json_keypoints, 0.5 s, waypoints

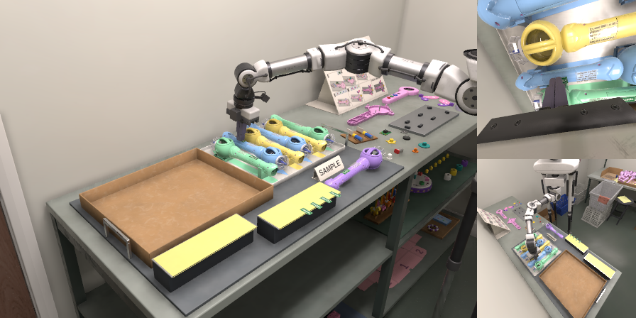R 932 -16 77, 10 -7 -99, -86 50 -12, 0. Base. Camera 579 1234 663, 25 -85 -46, -96 -28 0
{"arm": {"points": [920.4, -7.8, 195.9, 940.7, -20.8, 77.9, 923.6, -10.8, 75.5]}, "base": [0.0, 0.0, 0.000]}

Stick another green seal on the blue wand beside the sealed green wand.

{"arm": {"points": [919.9, -8.3, 192.0, 946.6, -24.9, 74.9, 916.6, -7.4, 70.8]}, "base": [0.0, -0.1, 0.000]}
